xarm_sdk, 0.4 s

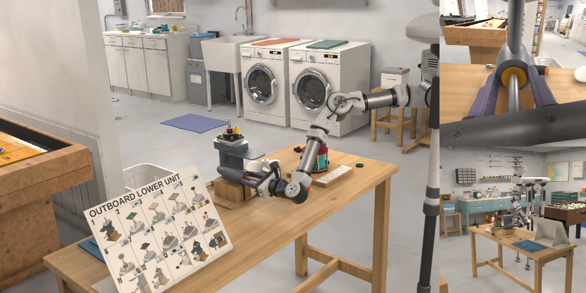R 589 612 113, 98 19 0, 19 -94 27, 41. Base. Camera -826 1623 858, 80 -50 -33, -55 -83 -7
arm.set_servo_cartesian([589.0, 612.1, 112.6, 91.0, -74.1, 100.1])
arm.set_gripper_position(318)
base.move(0.0, 0.0, 0.0)

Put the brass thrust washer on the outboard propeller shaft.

arm.set_servo_cartesian([550.6, 603.8, 112.2, 101.1, -72.2, 92.3])
arm.set_gripper_position(418)
base.move(-0.1, -0.1, 0.0)
